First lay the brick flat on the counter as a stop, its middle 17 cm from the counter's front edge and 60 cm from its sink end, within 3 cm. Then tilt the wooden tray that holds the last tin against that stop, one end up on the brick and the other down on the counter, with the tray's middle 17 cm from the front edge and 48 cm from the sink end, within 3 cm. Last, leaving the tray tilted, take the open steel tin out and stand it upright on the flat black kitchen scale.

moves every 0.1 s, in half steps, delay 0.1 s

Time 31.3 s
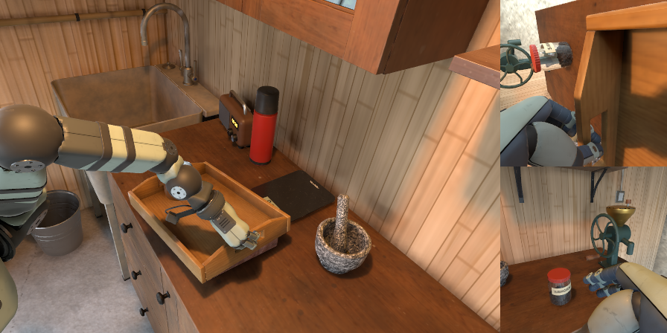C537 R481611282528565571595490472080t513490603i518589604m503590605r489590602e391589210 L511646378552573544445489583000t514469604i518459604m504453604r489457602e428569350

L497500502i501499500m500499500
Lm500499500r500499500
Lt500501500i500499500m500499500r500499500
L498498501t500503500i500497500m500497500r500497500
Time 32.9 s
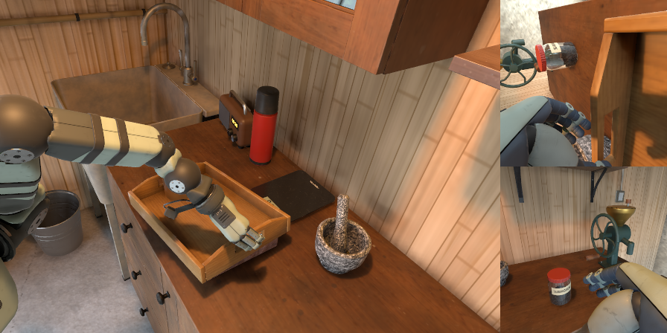C537 R481611282528565571595490472080t513490603i518589604m503590605r489590602e391589210 L510641378552574544445490583040t512487604i518435605m503434605r490434602e425566351

L486440508490492499500
L479450523482484497500
L468468543468472494500e476482526
L459486559458464493500e481482538
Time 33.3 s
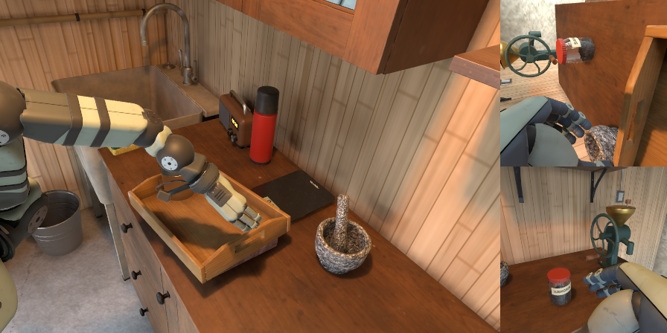C537 R481611282528565571595490472080t513490603i518589604m503590605r489590602e391589210 L508630379550576542440496580040t512487604i518435605m503434605r490434602e417562354

L455496568453460492500e483484548
L457498567453458492500e493492538
L457498567453458492500e507498522
L456498565453458492500e519504516
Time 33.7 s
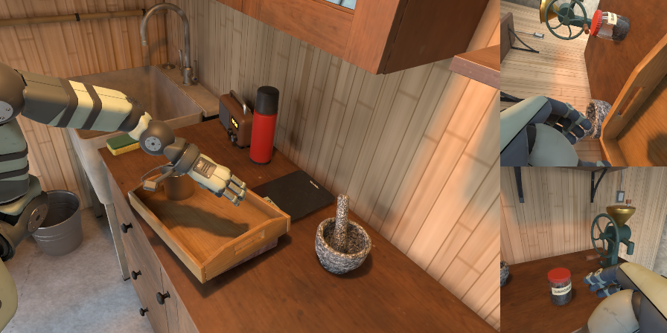C537 R481611282528565571595490472080t513490603i518589604m503590605r489590602e391589210 L499628392544585528421523557040t512487604i518435605m503434605r490434602e413559362

L456498565451458490500e525506517
L455496568451458490500e530508521
L455496568453460492500e535510525
L454500566453460492500e524506535
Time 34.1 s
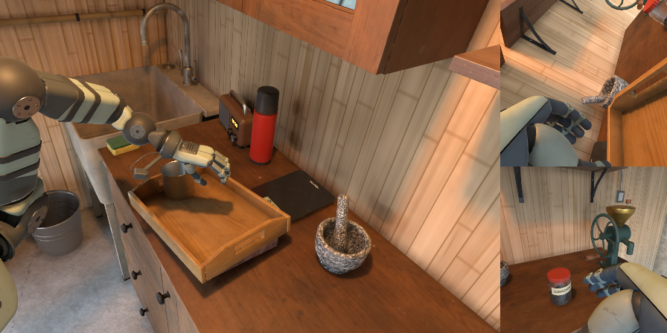C537 R481611282528565571595490472080t513490603i518589604m503590605r489590602e391589210 L488628407545589507411544514040t512487604i518435605m503434605r490434602e417559366

L456506565453460492500e503500550
L456510565453460492500e488494560
L454514566453458492500
L453520565453458492500e498504558
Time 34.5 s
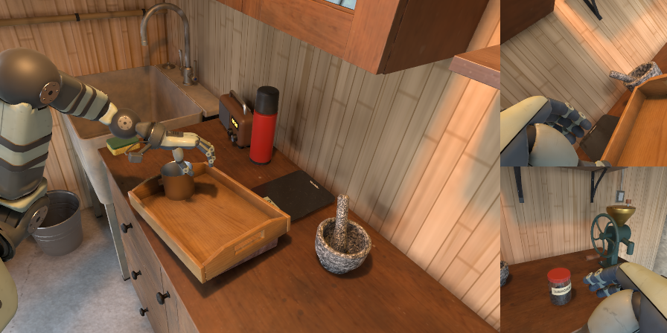C537 R481611282527565571595490472080t513490603i518589604m503590605r489590602e391589210 L481629419549587492414547477040t512487604i518435605m503434605r490434602e418560376

L455522564453460492500e511512555
L455524564453460492500e504512556
L454522566453458492500e490508556
L451522566453458492500
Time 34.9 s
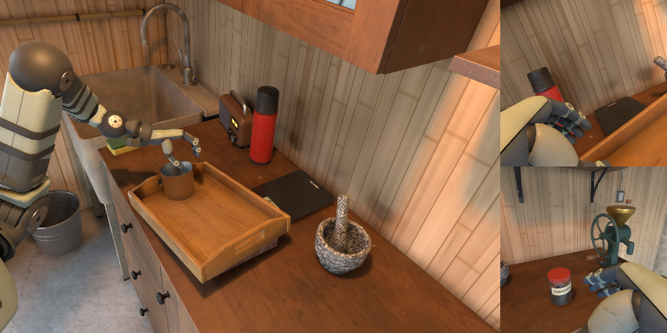C537 R481611282528565571595490472080t513490603i518589604m503590605r489590602e391589210 L471634432559578478430536439040t512487604i518435605m503434605r490434602e418561389

L452522563453460492500
L454522562453460492500e513520544
L455522561454460494500e521522537
L459522556459462495500
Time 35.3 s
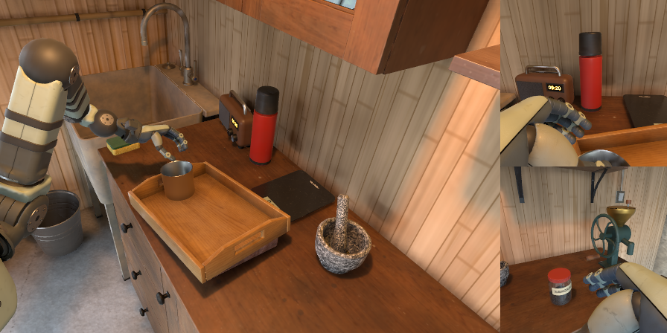C537 R481611282528565571595490472080t513490603i518589604m503590605r489590602e391589210 L461639448572563472457508410040t512487604i518435605m503434605r490434602e416564400

L469516541468472494500
L476508529478480495500
L485504514489490497500
L495500503
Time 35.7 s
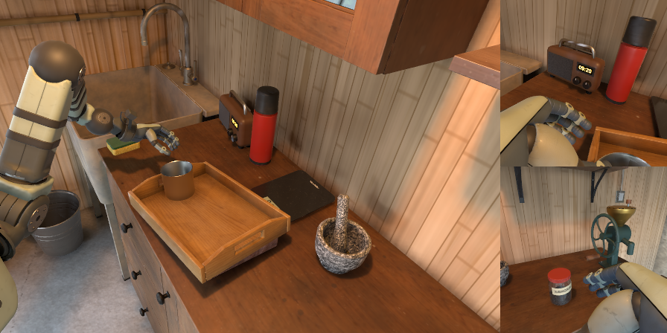C537 R481611282528565571595490472080t513490603i518589604m503590605r489590602e391589210 L455642456579554473475489404040t512487604i518435605m503434605r490434602e416566406

hold
hold
L507510496t500498500i500501500m500501500r500502500
L517522494t500495500i500505500m500504500r500505500
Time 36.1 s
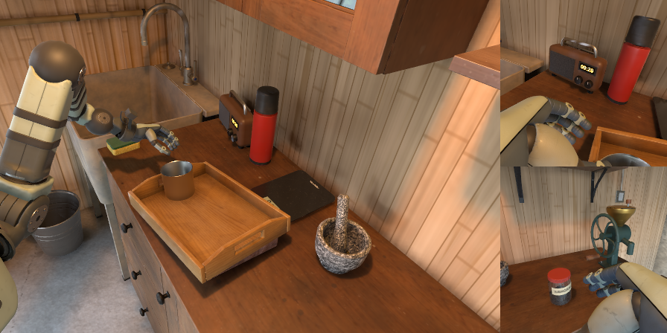C537 R481611282528565571595490472080t513490603i518589604m503590605r489590602e391589210 L455642456579554473475489404040t512487604i518435605m503434605r490434602e416567406

L524532492t500495500
L524532490499500503500t500496500m500504500r500504500
L522532491t500497500i500501500m500501500
L522532491t501488497i500506499m500503499e539524509
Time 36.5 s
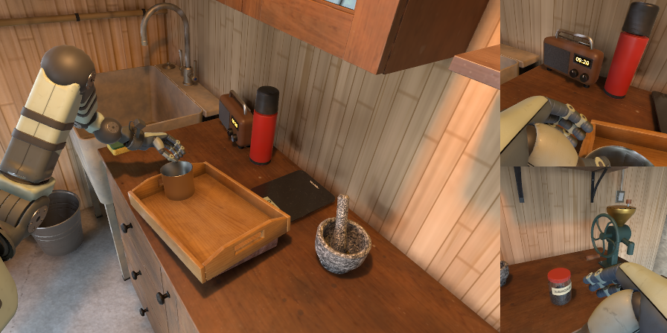C537 R481611282528565571595490472080t513490603i518589604m503590605r489590602e391589210 L461649454579555473475488404030t513482604i518440605m503438605r490439602e419569408

L521528492t500499500i500501500m500502500e548528505
L517522494500498500500t501492499i500505500m500503500e537522503
L508514495t500505501i500498501m500500501e515512502
hold
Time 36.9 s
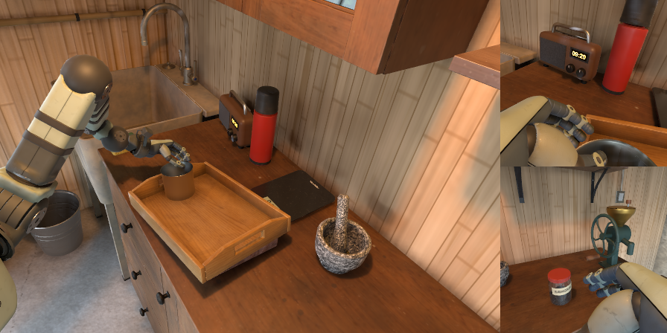C537 R481611282528565571595490472080t513490603i518589604m503590605r489590602e391588210 L465653453579555474476489404021t513475604i518443605m503441605r491442600e426573409

hold
Lr498497502
L504510495498502501500
L507504496498510501500r498497503
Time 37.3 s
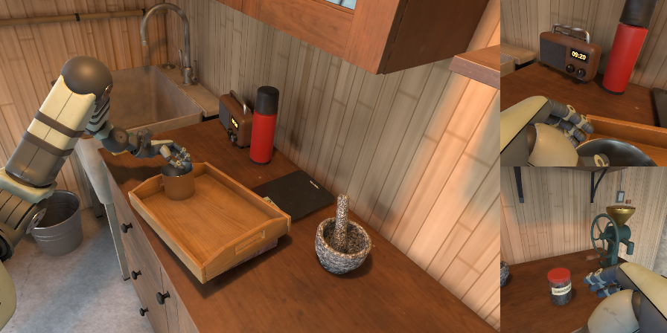C537 R481611282528565571595490472080t513490603i518589604m503590605r489590602e391589210 L465653453579555475476490403027t513480604i518441605m503440605r491442600e427574409

L510498496498518501500r498496503
L512496497500526500500r497496503
L514496496502532499500
L512498497503534498500r498496501
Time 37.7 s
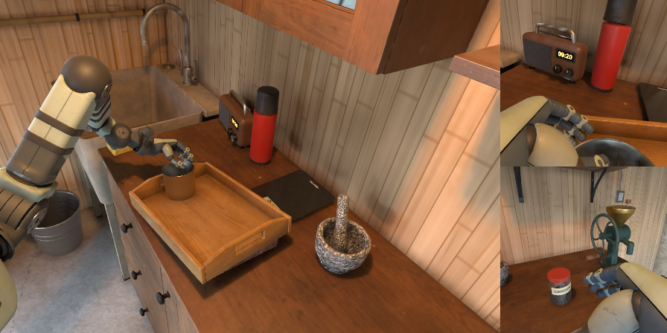C537 R481611282528565571595490472080t513490603i518589604m503590605r489590602e391589210 L467653452574557464463491408027t513481604i518441605m503440605r489440603e426574411

L510498496503534498500
L508502495503532498500r500499500e478514533
L507504493503530498500r501502499e472510531
L507506493503524498500e478510525
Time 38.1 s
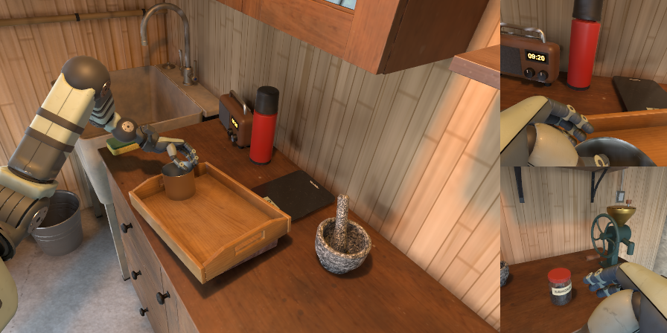C537 R481611282528565571595490472080t513490603i518589604m503590605r489590602e391589210 L469653451566557451444493417027t513481604i518441605m503440605r488437603e422577418

L506504494504518500500r501502499
L502502496
L498500497500504500500
hold
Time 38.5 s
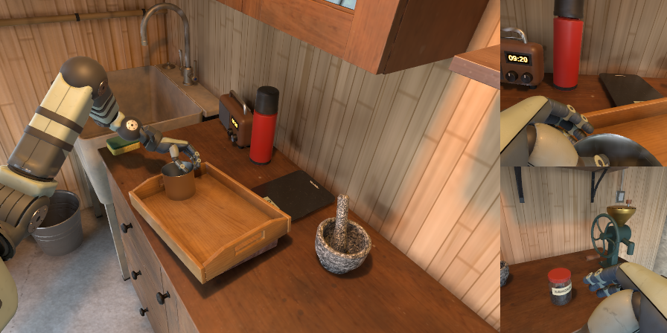C537 R481611282527565571595490472080t513490603i518589604m503590605r489590602e391589210 L470655450559558444433496426028t513481604i518441605m503440605r489439602e419579422

hold
Li500502500m500502500r500502500
Lt500496500i500505500m500505500r500505500
Li500505500m500505500r500505500
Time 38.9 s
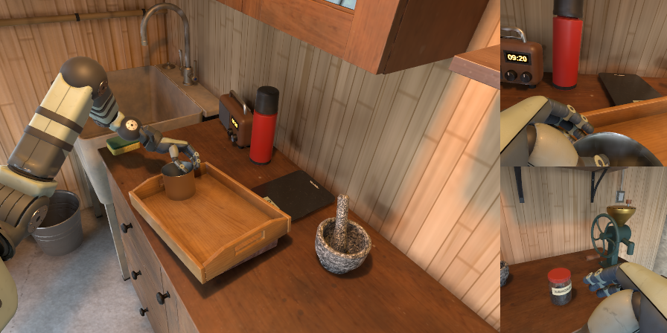C537 R481611282528565571595490472080t513490603i518589604m503590605r489590602e391589210 L470655450558558443433495426027t513481604i518442605m503441605r489440602e419579422

Li500505500m500505500r500505500
Lt500497500i500505500m500505500r500506500
Lt500497501i500505500m500505500r500506500
Li500506500m500505500r500506500
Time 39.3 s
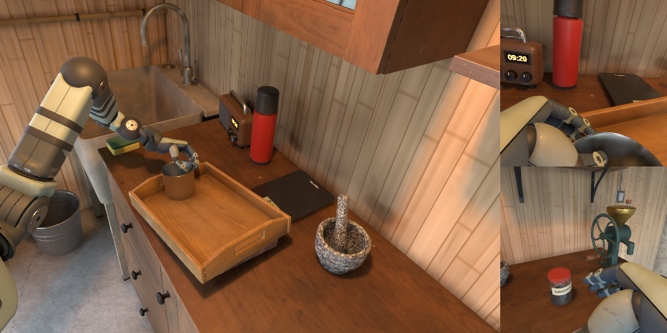C537 R481611282528565571595490472080t513490603i518589604m503590605r489590602e391589210 L470655450558558443433495426017t513477604i518448606m503447605r489446602e419579422

Lt500496500i500506500m500505500r500506500
Lt499494500i500506500m500506500r500506500
Lt499494500i500506500m500506500r500506500
Lt500494500m500505500
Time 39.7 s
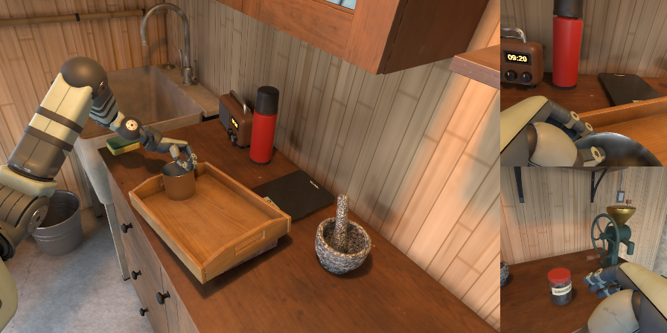C537 R481611282528565571595490472080t513490603i518589604m503590605r489590602e391589210 L470655450558558443433495426004t513471605i518455606m503454606r489455603e419579422

Lt500494499
Lt501494498i500503499m500502499r500503499
Lt502486495i499507498m500503498r500505499
Lt503479491i499511495m501506496
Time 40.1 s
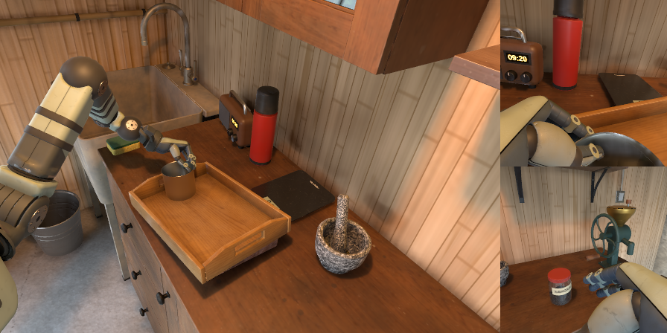C537 R481611282528565571595490472080t513490603i518589604m503590605r489590602e391589210 L470655450558558443433495426000t512469605i518458605m503457606r489458602e419579422

Lt503478490i498512494r501503499
Lt502478490i497513494m501506497r501503499
hold
hold
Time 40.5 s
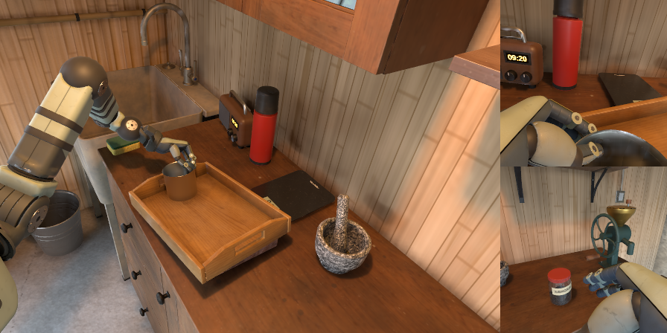C537 R481611282528565571595490472080t513490603i518589604m503590605r489590602e391589210 L470655450558558443433495426000t513468604i522459605m504458605r489460603e419579422

L501482494r501504498
L505464490
L508442486
L510424482
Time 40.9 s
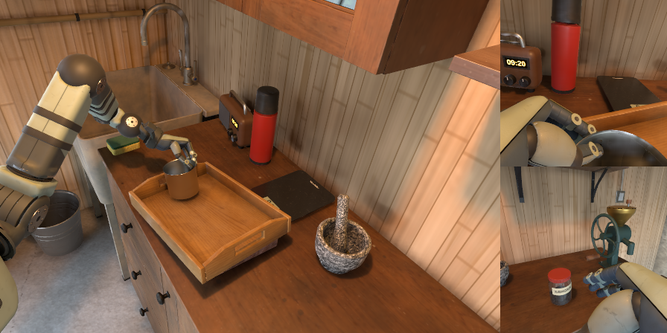C537 R481611282528565571595490472080t513490603i518589604m503590605r489590602e391589210 L471650449558558443433495426000t513468604i521459605m504458605r489461602e419577419

L517414482500498500500
L531416485501494502500i495513493
L558438495504488502500
L585464504504482502500
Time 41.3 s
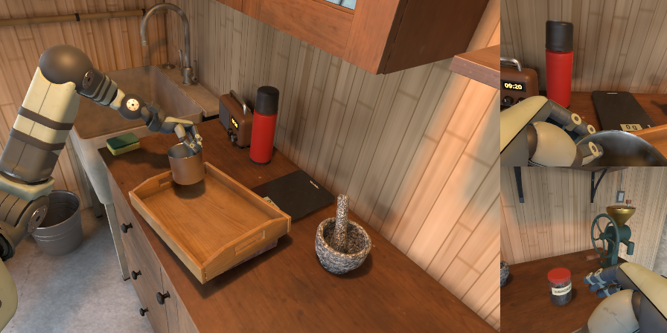C537 R481611282528565571595490472080t513490603i518589604m503590605r489590602e391589210 L477633446560559446435495424000t513468604i519459605m504458605r489461602e419568407

L599486511503476505500
L603496514506474506500t504478490i499513494
L603498514506474506500e569524448
L604498515505474504500e567532453
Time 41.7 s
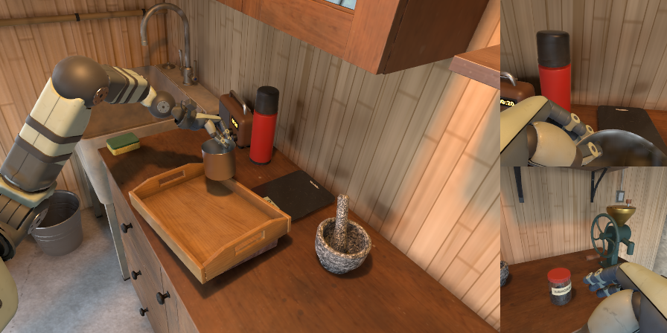C537 R481611282528565571595490472080t513490603i518589604m503590605r489590602e391589210 L495630448565562456447495415000t512468604i518458605m504458605r489462602e429569396

L604498515505474504500i496514494
L604500515505474504500
L604498515505474504500
L604498515506474506500
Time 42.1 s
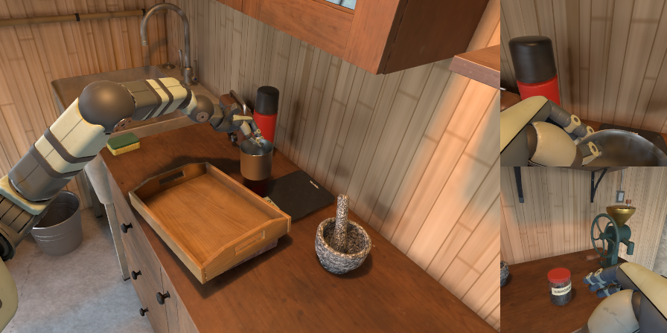C537 R481611282528565571595490472080t513490603i518589604m503590605r489590602e391589210 L521630452569566472465497406000t513468604i518459605m504458605r489462602e442576388

L604498515506474506500
L601504515505474504500
L588524516504476502500
L570548513504482502500
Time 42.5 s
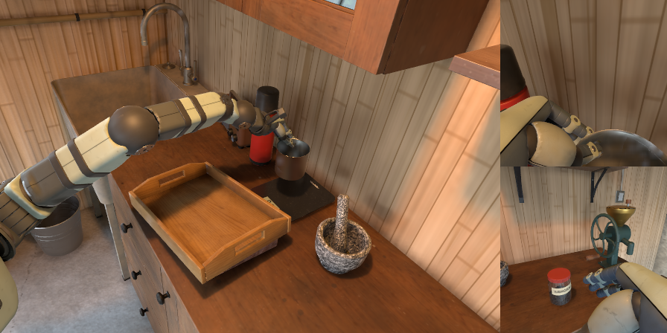C537 R481611282528565571595490472080t513490603i518589604m503590605r489590602e391589210 L541631455570570485480499402000t513468604i518459605m504458605r489462602e452588388

L539566509503488501500
L514572503
L500562500500498500500t502484494i498510496m499503499
L496546498
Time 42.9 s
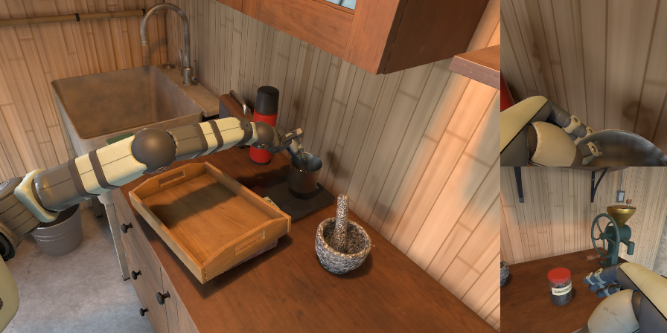C537 R481611282527565571595490472080t513490603i518589604m503590605r489590602e391589210 L552644457571571493490500401000t513468604i518459605m504458605r489462602e458601392

L494524499
Li501509496e507514496
hold
hold
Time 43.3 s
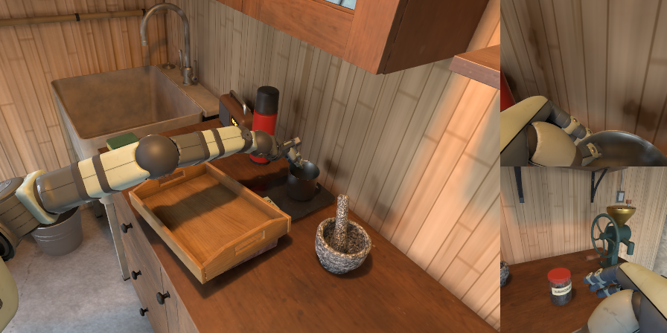C537 R481611282528565571595490472080t513490603i518589604m503590605r489590602e391589210 L552650457570571493490500401000t512469605i517459605m503459605r489462602e460605391

hold
L497498499
L497502499
L497508499
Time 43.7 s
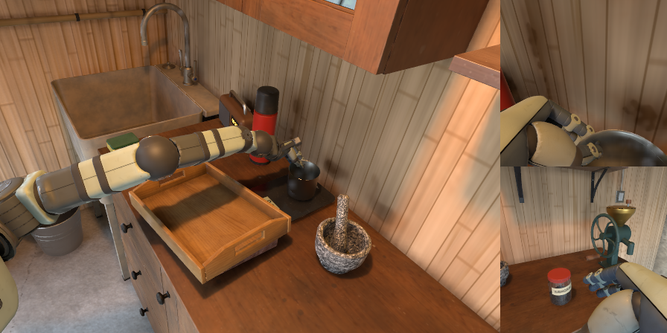C537 R481611282528565571595490472080t513490603i518589604m503590605r489590602e391589210 L552650457570571493490500401000t512468605i519459605m503458605r489462602e460605391

L497510499t503483493i498510495r501501500
L497510499
L496508498
L496508498
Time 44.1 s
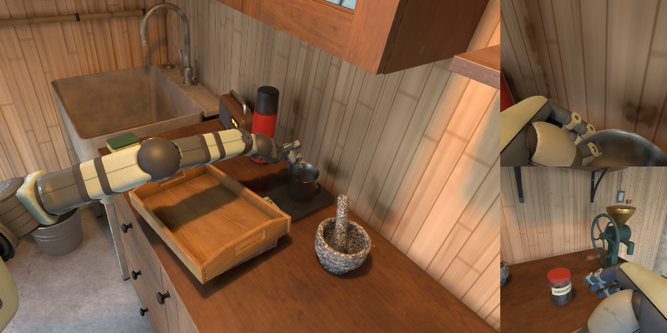C537 R481611282528565571595490472080t513490603i518589604m503590605r489590602e391589210 L552653457570571493490500401000t513468604i520459605m503458605r490461602e461606391

L496508498
L497510499i496512495m501503498r500502499
L497498499t501483493i495513494
Lt501481492i495515493m501504498
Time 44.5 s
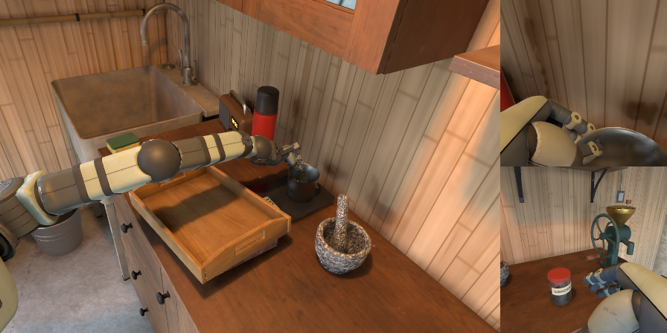C537 R481611282528565571595490472080t513490603i518589604m503590605r489590602e391589210 L552654457570571493490500401000t514468604i521458605m503458605r490462602e461607391

Lr501503499
hold
Li498513494
hold
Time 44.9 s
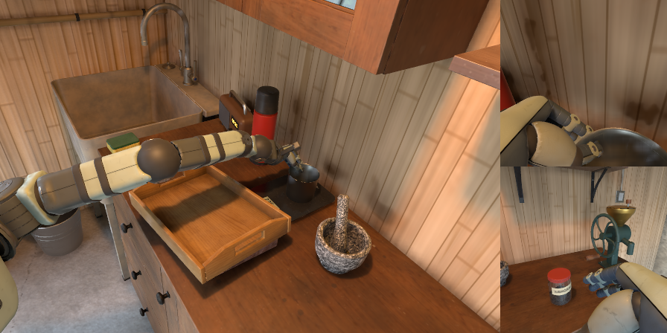C537 R481611282528565571595490472080t513490603i518589604m503590605r489590602e391589210 L552654457570571493490500401000t513467604i518458605m504458605r490462602e461607391

Lt501482493i499512495
Lt501491497i501507498m500502499r500501499
Lt500501500i502501500m500499500r500499500
Li502500500
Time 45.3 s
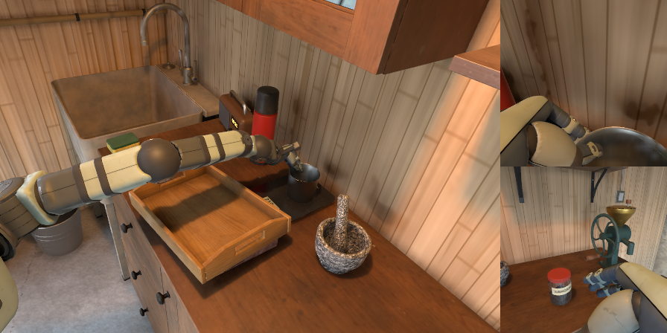C537 R481611282528565571595490472080t513490603i518589604m503590605r489590602e391589210 L552654457570571493490500401000t513468604i515457606m504458605r490462602e461607391

Li501499500m500499500r500499500
Lt500500499i500498500m500499500r500498500
Lt500501500i500497500m500498500
Lt500505500i500491500m500494500r500494500
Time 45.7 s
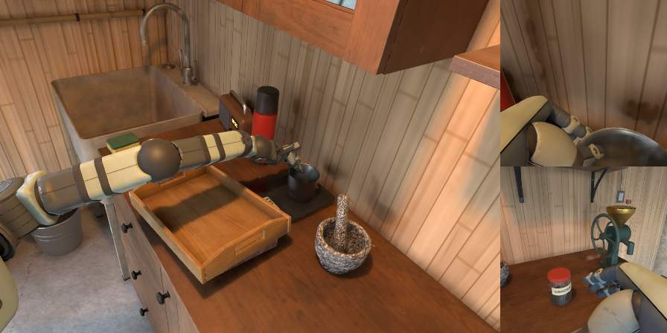C537 R481611282528565571595490472080t513490603i518589604m503590605r489590602e391589210 L552654457570571493490500401000t514470605i517457606m504457605r490461602e461607391

Lt499509500i501485499m500489500r500489500
Lt499511499i501485498m500487500r500486500
Lt499511500i501487499m500487500r500486500
Lt500508500i500491500m500490500r500486500
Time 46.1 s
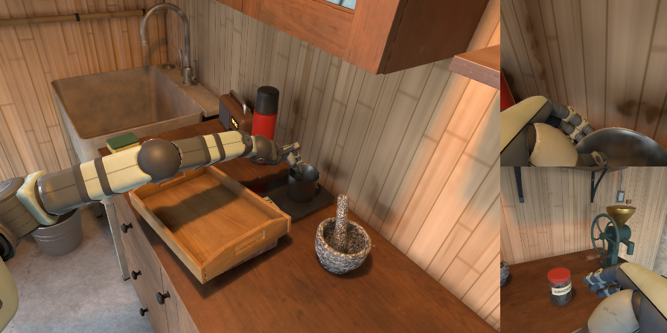C537 R481611282528565571595490472080t513490603i518589604m503590605r489590602e391589210 L552654457570571492490500401023t513480604i517443604m504445605r490448602e461607391

Li500495501
Lt500501500i500498501
hold
L493484500
